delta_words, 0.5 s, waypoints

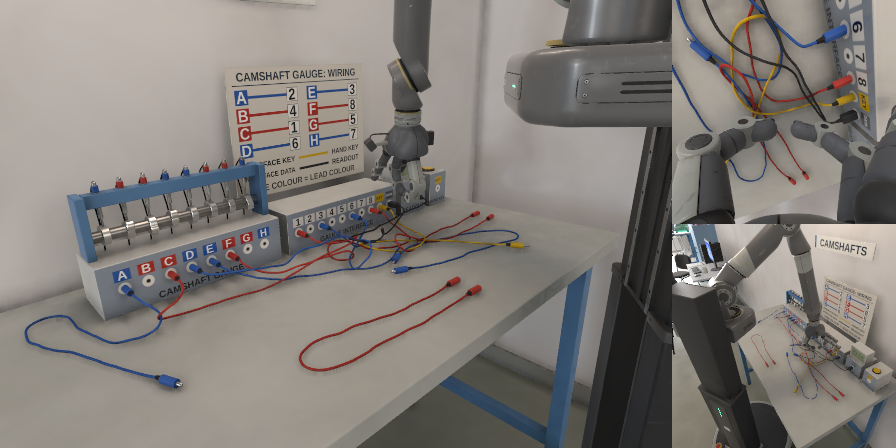R 153 295 1041, -1 99 12, -27 -11 96, 15, tips 0 -20 158, 30 125 157, 0 18 160, -30 125 157. Base. Camera 1255, -1 33 95, 100 4 0

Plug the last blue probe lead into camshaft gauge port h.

R left 9 down 8 near 36 tipnear 2 cw 47 tipleft 1 open 1t500500500m500501500r500499501 B500500500
